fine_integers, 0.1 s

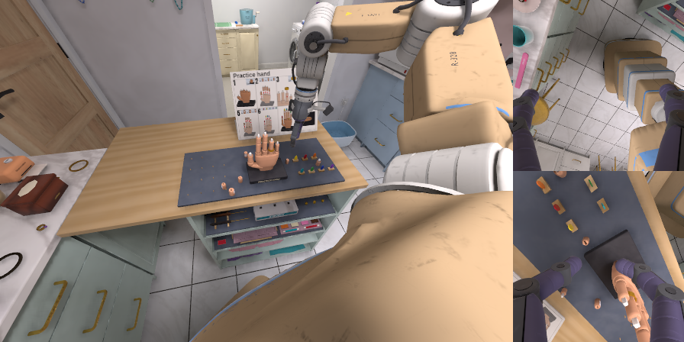R 362 -473 163, 0 1 -100, -45 90 1, 36, tips 0 -26 146, 0 26 146. L 305 298 337, 0 0 -100, 0 -100 0, 126, tips 0 75 146, 0 -74 147. Base. Head -40 48. Camera 79 -53 536, 51 -43 -74, -65 -76 0
36166,-47297,16320,7192,-30578,-91,3605,0,-2644,14639,0,2621,14613,30458,29752,33654,-31406,-4,31,12610,0,7455,14602,0,-7403,14656,0,0,0,-7035,8354

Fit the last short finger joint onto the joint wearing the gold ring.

34023,-50994,14247,2724,-31223,-26,3632,0,-2642,14644,0,2711,14616,30469,29757,33643,-31399,-6,25,12610,0,7455,14602,0,-7402,14656,1,7,-2,-7025,8354
